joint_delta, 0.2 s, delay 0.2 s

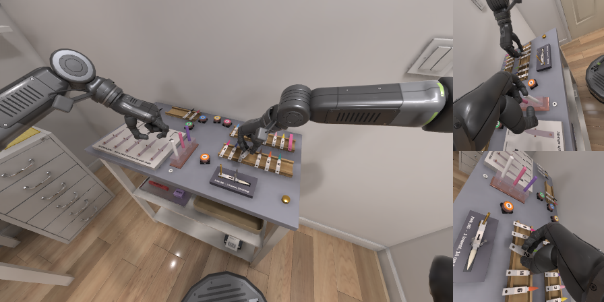R joints 129 47 -121 113 88 -45 26, 501 -148 82, 2 -8 -100, 77 64 -4, 10, tips 15 34 125, 24 59 125, 7 59 125, -9 41 63, -22 39 57. L joints 99 42 -75 80 121 -82 -54, 523 154 140, 0 -5 -100, 6 100 -5, 13, tips 17 -27 106, 18 -67 107, 7 -43 74, -9 -40 66, -21 -39 59. Torso joints 211. Base. Head -8 38. Camera 141 -12 448, 70 -11 -71, -14 -99 2

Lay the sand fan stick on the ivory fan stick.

R579345492524470304914490t500504500i500498499m500499500r500500500l500500500 L500500500499500500499501t500500500i499500500m500500500r500500500l500500500 B500500500 E500500
